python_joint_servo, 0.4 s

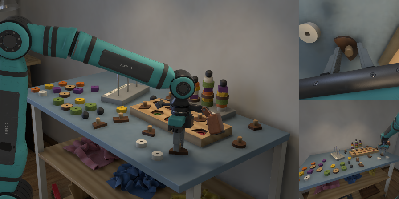R joints 14 2 109 0 69 26, 637 -144 847, -1 1 -100, 64 77 0, 36. Camera 119 -1397 1512, 29 89 -34, 95 -31 1
arm.servo_j([0.247, 0.036, 1.911, 0.003, 1.201, 0.451])
arm.gripper.move(0.036)

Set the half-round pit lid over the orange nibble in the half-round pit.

arm.servo_j([0.244, 0.035, 1.908, -0.006, 1.205, 0.458])
arm.gripper.move(0.011)
